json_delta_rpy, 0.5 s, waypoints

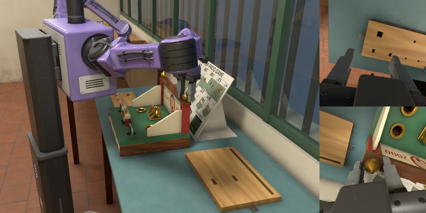R 370 -260 217, 0 0 -100, -27 96 0, 38. L 401 370 171, 0 0 -100, -20 -98 0, 69. Base. Camera -299 -1202 653, 47 80 -38, 86 -50 0

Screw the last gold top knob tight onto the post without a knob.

{"right": {"position": {"x": -0.6, "y": -2.5, "z": -0.2}, "rotation": {"roll": 0.3, "pitch": 0.0, "yaw": -57.8}, "grip": 0.26}, "left": {"position": {"x": 0.0, "y": 0.0, "z": -0.1}}, "base": {"forward": -0.1, "left": 0.0, "turn_left": 0.0}}
